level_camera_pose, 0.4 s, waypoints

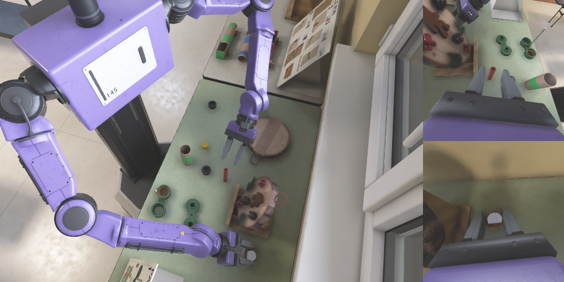R 105 999 139, 76 64 -10, -12 -1 -99, 40. L 44 903 437, -37 64 -67, -88 0 48, 37. Base. Camera 1041, -2 87 49, 100 2 0
R526750285576564490488499401040 L511726359463564433412500548037 B500500500

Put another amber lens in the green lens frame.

R493731293577564502503500400034
